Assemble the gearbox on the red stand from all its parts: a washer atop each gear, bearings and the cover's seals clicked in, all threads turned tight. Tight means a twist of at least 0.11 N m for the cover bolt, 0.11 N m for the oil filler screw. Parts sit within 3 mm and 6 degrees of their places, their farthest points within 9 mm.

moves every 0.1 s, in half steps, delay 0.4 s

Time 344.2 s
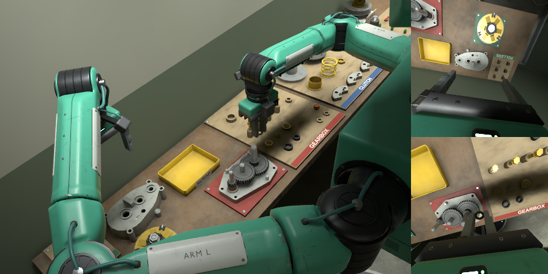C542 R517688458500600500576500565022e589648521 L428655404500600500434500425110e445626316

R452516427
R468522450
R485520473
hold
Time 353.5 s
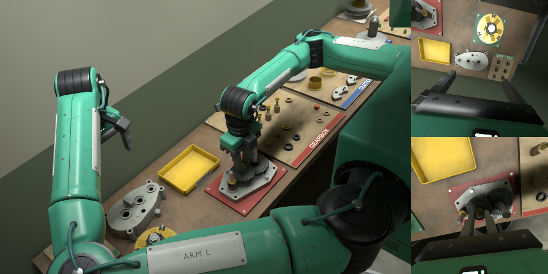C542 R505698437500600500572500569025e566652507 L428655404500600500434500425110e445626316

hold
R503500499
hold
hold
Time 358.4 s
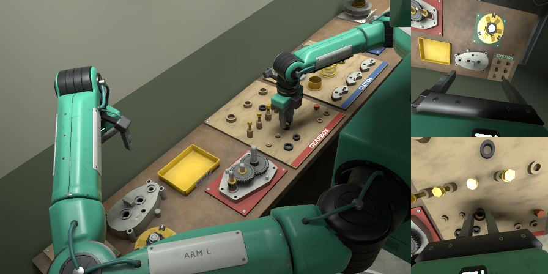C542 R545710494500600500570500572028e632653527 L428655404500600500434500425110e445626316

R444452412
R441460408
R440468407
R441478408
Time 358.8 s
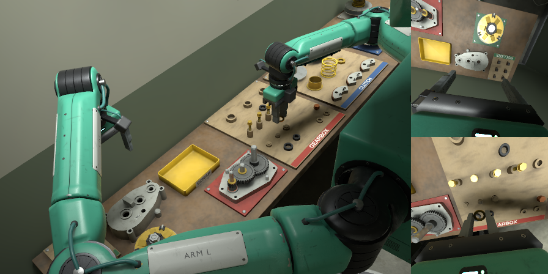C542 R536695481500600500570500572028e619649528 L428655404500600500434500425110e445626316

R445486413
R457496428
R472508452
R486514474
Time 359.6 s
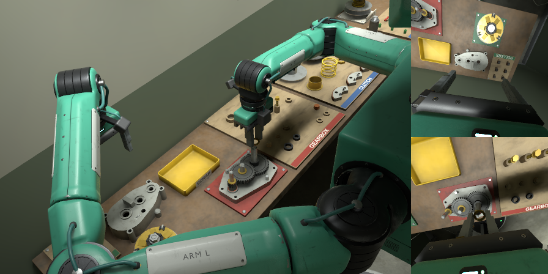C542 R514687448500600500570500572028e578648516 L428655404500600500434500425110e445626316

hold
hold
hold
R502504501
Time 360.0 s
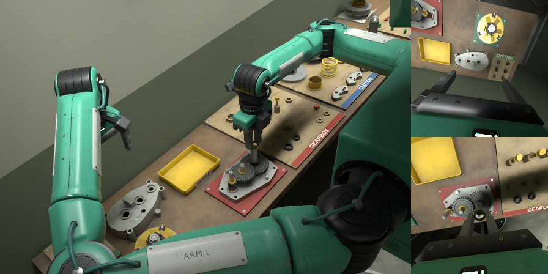C542 R514688448500600500569500572028e577649515 L428655404500600500434500425110e445626316

R502512501
R503516499
R504516501
R503524499
R503536499
R503544499
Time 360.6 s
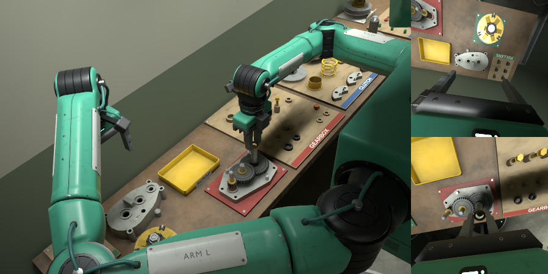C542 R514690448500600500569500572028e577649515 L428655404500600500434500425110e445626316

R503546499
R503538499
R503528499
R503514499
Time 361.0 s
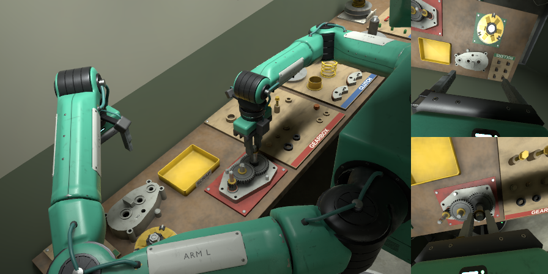C542 R514695448500600500569500572028e578652515 L428655404500600500434500425110e445626316

hold
hold
R503500499498500499510 L503500502500500500460
R503500499498500499508 L499512516500500500460
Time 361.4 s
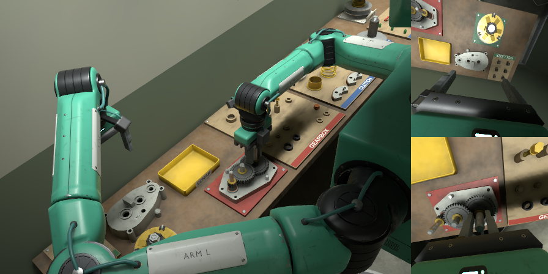C542 R514703448500600501569500572028e579656514 L428655404500600500434500425110e445626316

R503494499 L494530530500498500460
R502470501 L491562542500496500460
R502444501 L489590545499494502462
R502430501 L490606539499492502500
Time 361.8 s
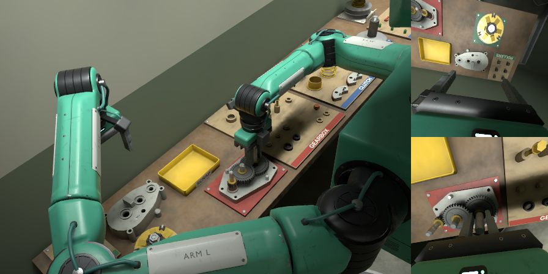C542 R514704448500600500569500572038e579657514 L428656404500600500434501425093e445626317

R504430505 L493610532500492500500
R513442528 L496610521502492501500
R524458557 L498606513502492501500
R535476584 L502586508
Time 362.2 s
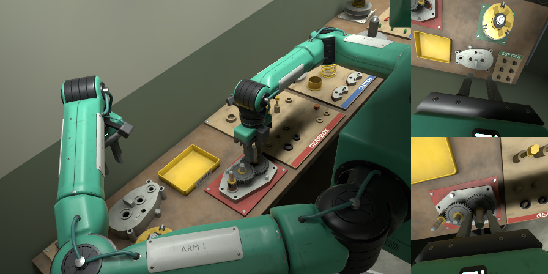C542 R514699448500600500569500572036e578654515 L426668412500600500435500424028e444630322

R540490594500500500494 L504560505
R541498600500498500500 L503530502500498500500
R541500597
R539502596 L501498498
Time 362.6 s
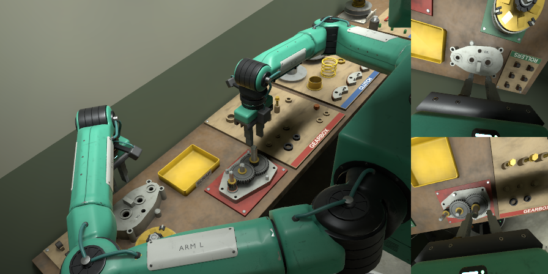C542 R516687454500600500569500572036e582647518 L424691417500600500440500420028e444639326

R540506599502498501500
R540510599
R540512599
R538514598500498500500
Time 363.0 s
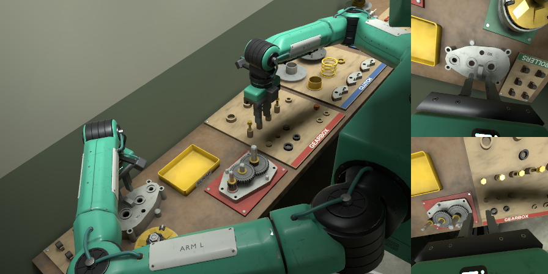C542 R524686474500600499568501573030e601646525 L425699417501600500441500419028e444643326

R538518595
R536522587
R529526575
R520530552
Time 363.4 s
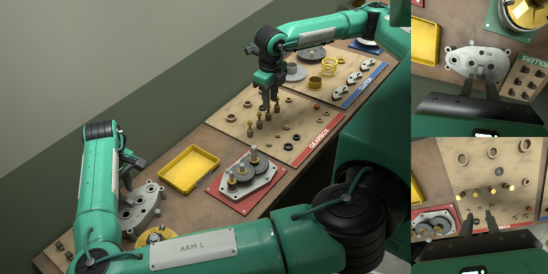C542 R532688495499600500568501574030e619645528 L425699417500600500441500419028e444643326

R514530529
R507520512
hold
hold
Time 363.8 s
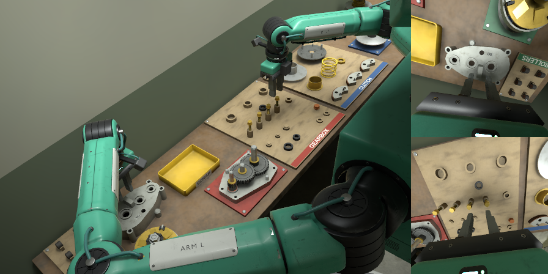C542 R539692513499600499567501574030e631646528 L425699417500600500441500419028e444643326

hold
L505508496
L509528494499502502500
L510540492
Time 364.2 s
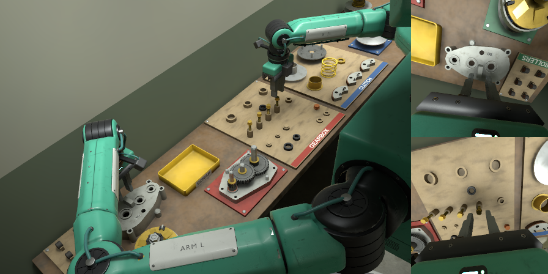C542 R541697517500600500567501574030e634647528 L425699417500600500441500419028e444643326

L506538494
L502526497502500501472
hold
hold
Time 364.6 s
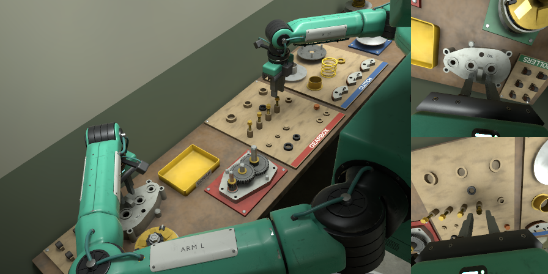C542 R541697517500600500567500574030e634647528 L426703417500600499441499419028e444644326

hold
hold
hold
L501478498
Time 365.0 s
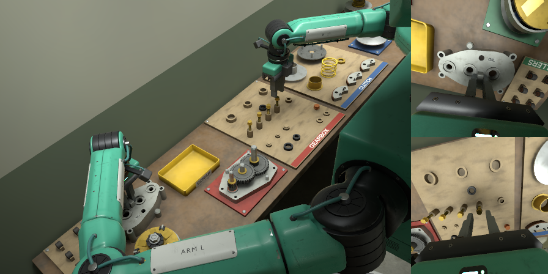C542 R541697517500600500567500574030e634647528 L426708416500600500441500419014e445646325

L501456498500498500500
L503428499500482500500
L506410499500464500500
L509392501501446498500
L515384503501432498500
L530388508500424500500
L545396511500422500500
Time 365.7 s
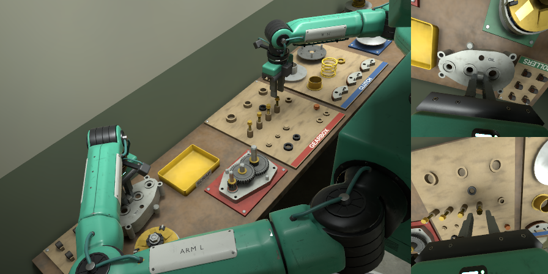C542 R540697517500600500567500574030e634647528 L426701416500600499445499417014e445644325

L562410515503422499500
L574424518503420499500e496470524
Re497498501 L585442521500420500500e497472529
L588454523500420500500e499456533
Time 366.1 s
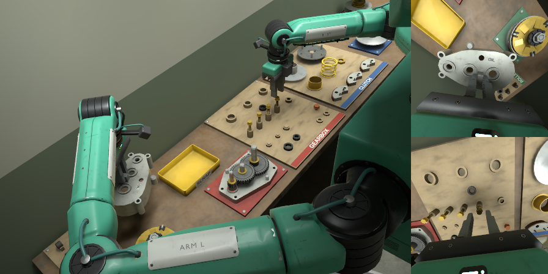C542 R541697517500600500567500574030e634647528 L430677417500600499494499400014e444635327

L591466522501420498500e500462532
L593470523501420498500e501466534
L594480522501420498500
L594486525501420498500
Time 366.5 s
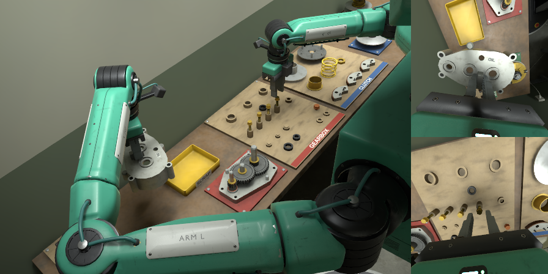C542 R541697517500600500567500574030e634646528 L443664421499600500543500410014e443630330

L596494526501420498500
L599498525500420500500
L600502523502420501500
L603504526503420499500
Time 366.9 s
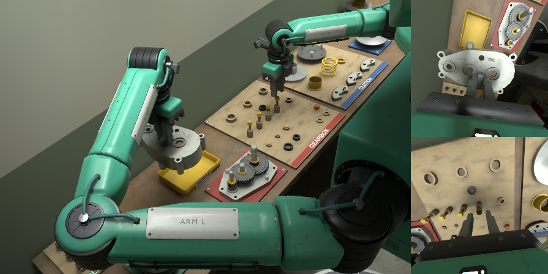C542 R541697517500600500567500574030e634647528 L462659426499600499586500448014e444623337

L605510527501420498500e514482569
L605518527501422498500
L601524525500428500500
L594528522500438500500
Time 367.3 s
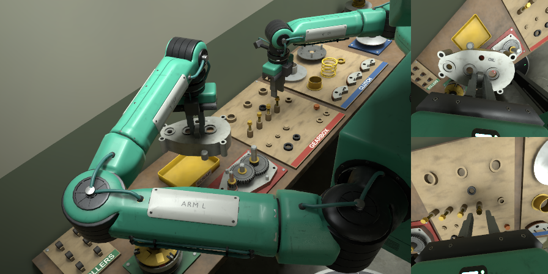C542 R541697517500600500567500574030e634647528 L482659431499600499600501503014e445620348

L569536515502454501500
L540546508502470501500
L516550501
L504546498
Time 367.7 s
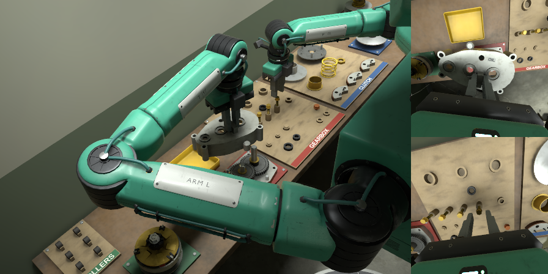C542 R541697517500600500567500574030e634647528 L503664437500600499583500556014e448618363

L499526497500500500500
L499506497
hold
hold
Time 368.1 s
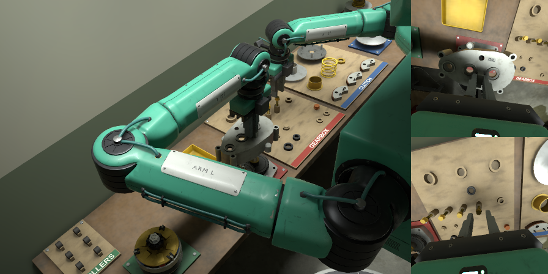C542 R541697517500600500567501574030e634647528 L513673440500600500568501574014e451621371

hold
hold
L499494494
hold
hold
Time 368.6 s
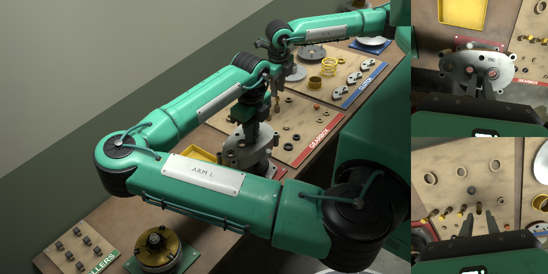C542 R541697517500600500567501574030e634647528 L513677440500600499568501574014e450623372

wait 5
L501498496
L501504496502498501500
L498508496
L499508497
L499508497
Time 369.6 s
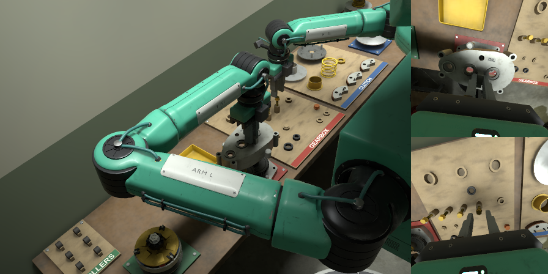C542 R541697517500600500567501574030e634647528 L513677439500600499568501574014e450623371

L501508498
L499506497
hold
L501496496
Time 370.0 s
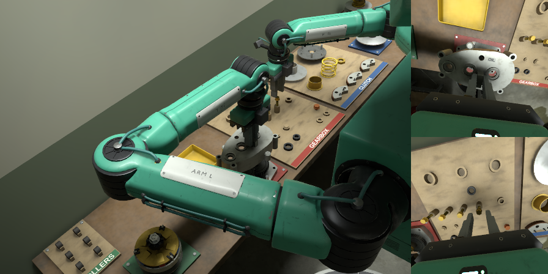C542 R541697517500600500567501574030e634647528 L513680439500600500567500574014e450624371

hold
hold
L501510498
L501524498
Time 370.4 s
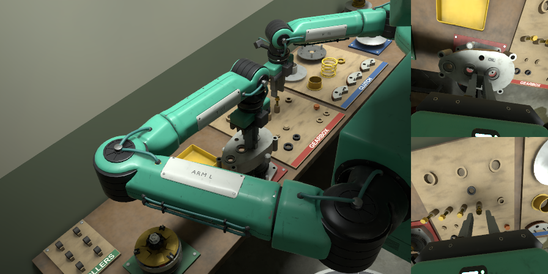C542 R541697517500600500567501574030e634647528 L513681439500600500567500574014e450626371

L499528497
L499522497
L501516496
L501510496
L499512497
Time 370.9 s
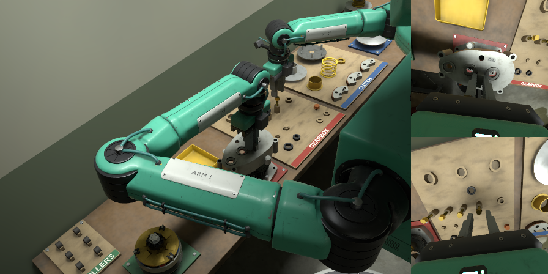C542 R541697517500600500567501574030e634647528 L513684439499600500567500574014e450627371

L501518498
L502528497
L499536497
L499542497
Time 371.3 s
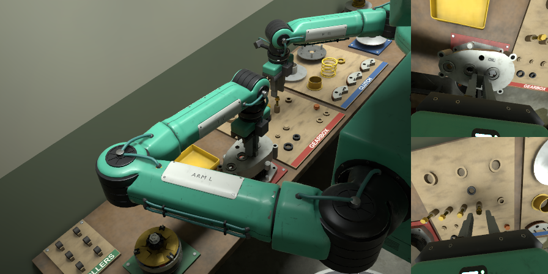C542 R541697517500600500567501574030e634647528 L513689439500600500567500574014e450630371

L499540497
L501530498
L501526496
hold
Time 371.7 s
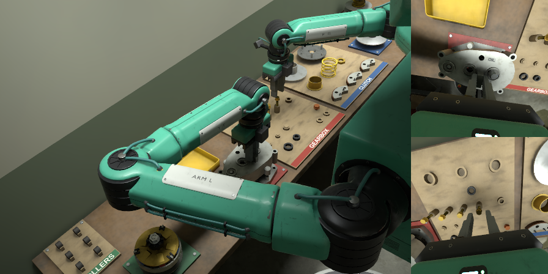C542 R541697517500600500567501574030e634647528 L513695439499600500567500574014e450634371

L501514496
hold
hold
R498512496500498500500 L501506496
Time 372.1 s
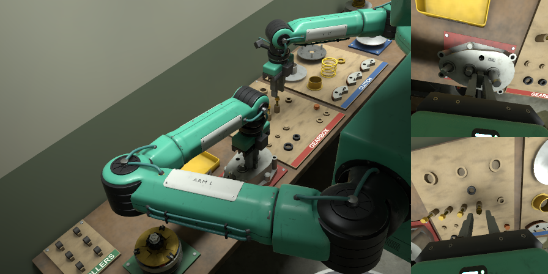C542 R541697517499600500567501574030e634647528 L513701439499600500567500574014e450637371

R498524496 L501502496498500499510
R499526497 L501500496498500499505
R499520497500500500471 L502496497
L502478497
R501502498 L502458497
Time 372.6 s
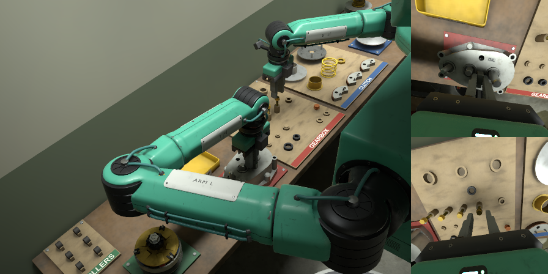C542 R541699517500600500566501575030e634647528 L513701439499600500567500574017e450637371

L501448498
L497448493e494468494
Re497500501 L484450477e490468472
L464452457e480472441
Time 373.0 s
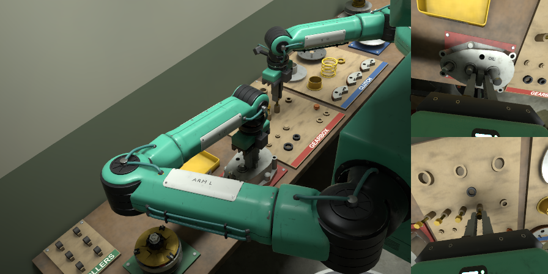C542 R540703517500600499566501575012e634649528 L513699439500600500567500574019e450637371

L445462434e474480410
L431470420
L425478414
L426482412500500500500
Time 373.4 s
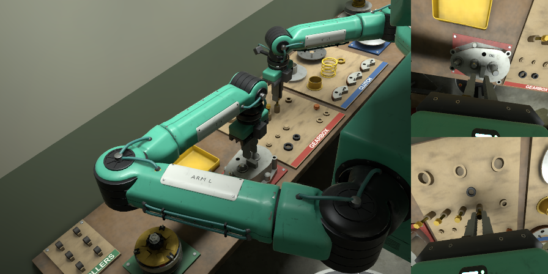C542 R541703517499600499566501575012e634649528 L511688437500600500567500574019e449630369

L426484412
L425484414
L425486414e512496374
L425488414
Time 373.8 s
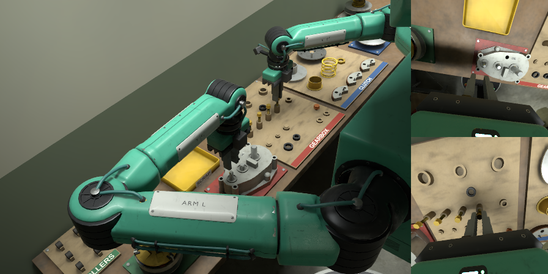C542 R540703517500600500566500575012e634649528 L495682418500600500567500574019e443627341

L427488415
L425488414
L426490412
L429490416
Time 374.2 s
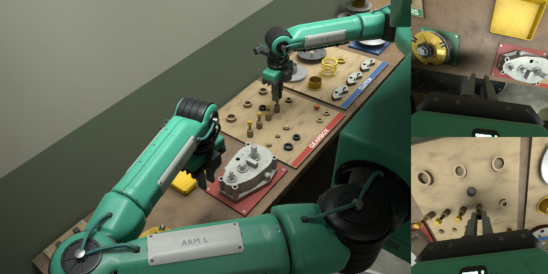C542 R540703517500600500566500575012e634649528 L481680403500600500567500574019e445627320

L440492428
L451494443
L473496468
hold
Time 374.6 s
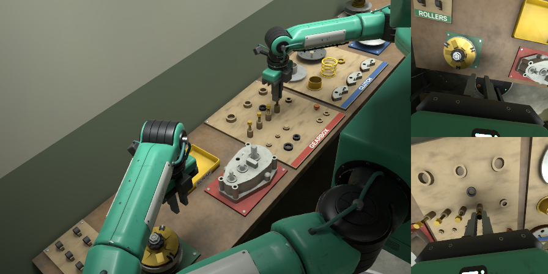C542 R540703517500600500566500575012e634649528 L465678385500600500567500574019e452628296

hold
L502498501
R501494498
R501468498
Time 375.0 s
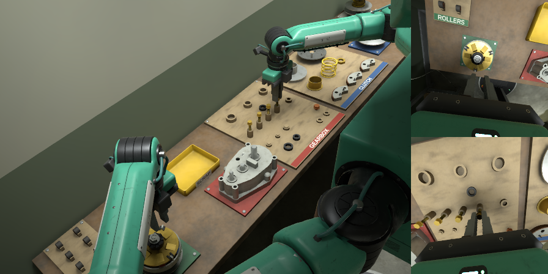C542 R540703517500600500566500575012e634649528 L456677375500600500567500574019e458629283

R501440496500498500500
R498428474500488500500
R493432450500476500500
R491446424500464500500
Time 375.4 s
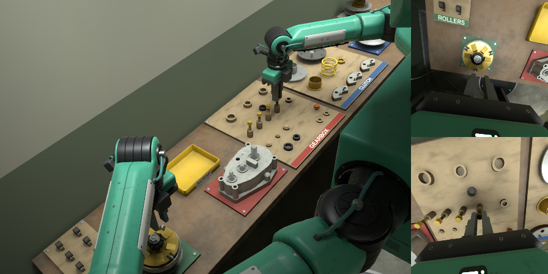C542 R540702517500600500566500575012e634649528 L456677376500600500567500574019e458629283

R487460407500458500500
R486474399500454500500
R484478398500452500500
R486482399500450500500
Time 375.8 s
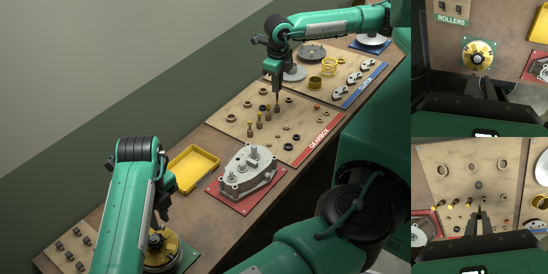C542 R539688510500600500557500582012e631644529 L457677376500600500567500574019e458629283

R487486397500448500500
R486488395498448499500
R485492396498450499500
R484494398499452502500
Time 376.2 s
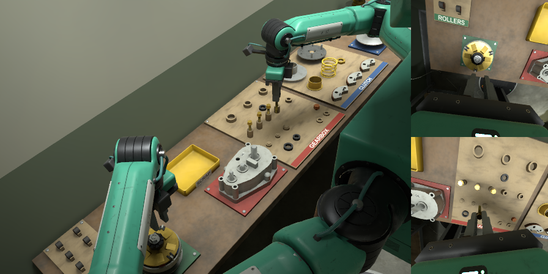C542 R536683490500600500527500596012e621643529 L456677376500600500567500574019e458629283

R487498397499454502500e416484478
R490502404500460500500e421466478
R491506417500466500500e429476477
R491514441497476501500e450500478
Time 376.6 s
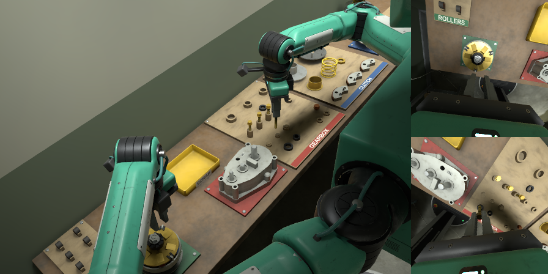C542 R532681468500600500491500600012e605644527 L456677376500600500567500574019e458629283

R496516463497486501500
R500512486499494502500
L504498501
R503498499500500500500
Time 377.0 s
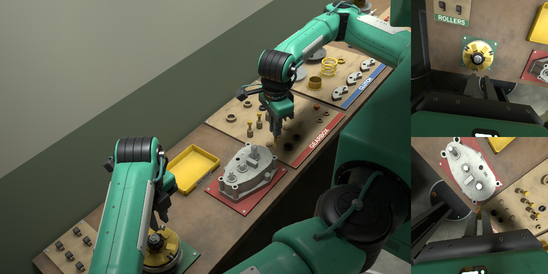C542 R529682448500600500462500592012e586640521 L456677375500600500567500574019e458629283

hold
R503498499
hold
hold
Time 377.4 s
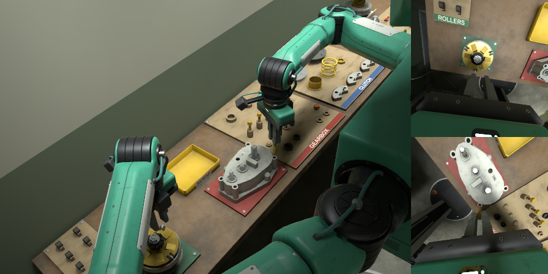C542 R528684446499600500459500591012e584641520 L456677376500600500567500574019e458629283

hold
R503502499
R503510502
R503516502
R503514502
R503512499
